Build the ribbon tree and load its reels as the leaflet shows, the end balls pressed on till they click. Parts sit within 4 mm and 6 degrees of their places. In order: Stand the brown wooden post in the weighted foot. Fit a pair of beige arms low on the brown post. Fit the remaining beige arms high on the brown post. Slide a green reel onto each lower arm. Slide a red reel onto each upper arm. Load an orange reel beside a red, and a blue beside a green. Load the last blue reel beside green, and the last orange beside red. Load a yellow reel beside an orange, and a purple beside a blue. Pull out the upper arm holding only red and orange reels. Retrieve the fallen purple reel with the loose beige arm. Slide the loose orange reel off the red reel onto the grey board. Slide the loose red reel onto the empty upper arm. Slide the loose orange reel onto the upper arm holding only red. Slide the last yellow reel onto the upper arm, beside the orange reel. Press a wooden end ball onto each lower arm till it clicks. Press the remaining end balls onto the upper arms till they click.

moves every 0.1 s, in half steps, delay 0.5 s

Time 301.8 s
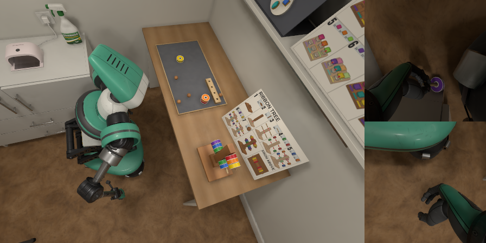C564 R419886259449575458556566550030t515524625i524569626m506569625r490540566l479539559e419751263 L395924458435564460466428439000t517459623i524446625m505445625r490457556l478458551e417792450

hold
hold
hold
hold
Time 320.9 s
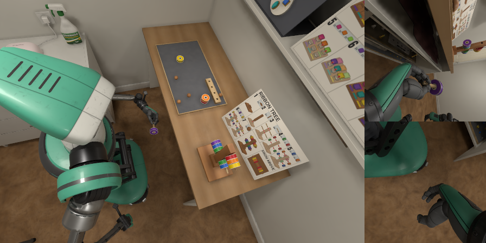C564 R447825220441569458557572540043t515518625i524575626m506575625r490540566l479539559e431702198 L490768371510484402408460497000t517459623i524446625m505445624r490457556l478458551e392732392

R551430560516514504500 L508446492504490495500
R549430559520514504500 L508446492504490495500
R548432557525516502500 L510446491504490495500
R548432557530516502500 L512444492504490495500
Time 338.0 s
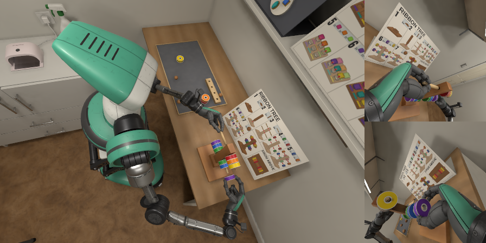C564 R592716275465492594592519535047t515515624i524576625m506577625r490543556l478542551e505717242 L574688329530506405407480469000t517459623i524446625m505445624r490457556l478458551e485727417

L502500494e503498497
L501500492e503500493
L501500492e504500491
L502500490e504500491
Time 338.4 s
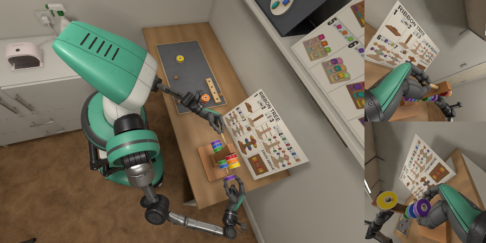C564 R592716275465492594592519535047t515515624i524576625m506577625r490543556l478542551e505717242 L575688328530506405407480469000t517459623i524446625m505445624r490457556l478458551e487725418

L502498490e506500490
L502498490e506500490
L502500490e504500491
L502498490e504498491
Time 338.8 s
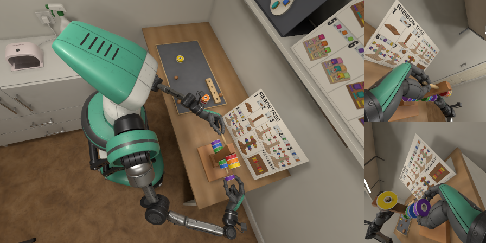C564 R592716275465493594592519535047t515515624i524576625m506577625r490543556l478542551e505717242 L575688326530506405407480470000t517459623i524446625m505445624r490457556l478458551e488724418

L503498493500498500500e503500493
hold
L500500500
hold
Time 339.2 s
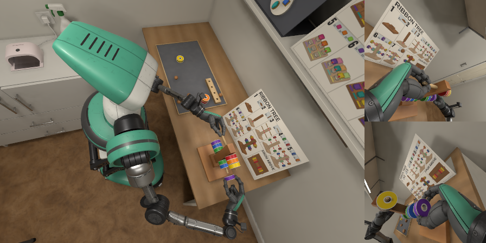C564 R592716275465492594591519535047t515515624i524576625m506577625r490543556l478542551e505717242 L576688324530506405407480469000t517459623i524446625m505445624r490457556l478458551e489724416

hold
hold
R499498502
R500498506498500499500
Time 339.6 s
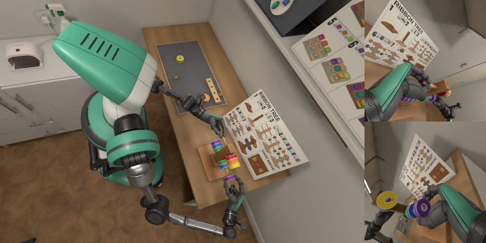C564 R592716275465492594592519535047t515515624i524576625m506577625r490543556l478542551e505717242 L577688323531506405407480469000t517459623i524446625m505445624r490457556l478458551e489724415

R500496511496500498500
R498496510494500500500
R496496509
R496496509
R498498510
R498500510
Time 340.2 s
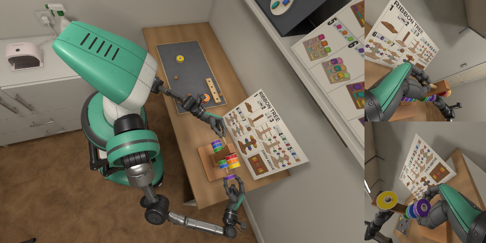C564 R592715275465493594592519535047t515515624i524576625m506577625r490543556l478542551e505717242 L576688323531506405407480469000t517459623i524446625m505445624r490457556l478458551e489724415

R495500511
R495498511
R496498509
R496498509
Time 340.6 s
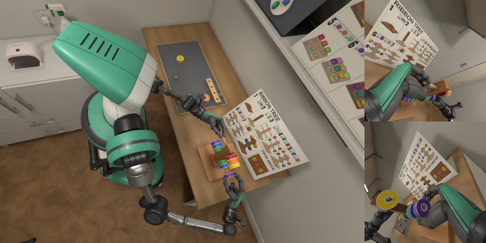C564 R592715278465496594592520535047t515515624i524576625m506577625r490543556l478542551e504717242 L576688323531506405407480469000t517459623i524446625m505445624r490457556l478458551e489724415

R496498509
R496500509
R496500509
R496500509
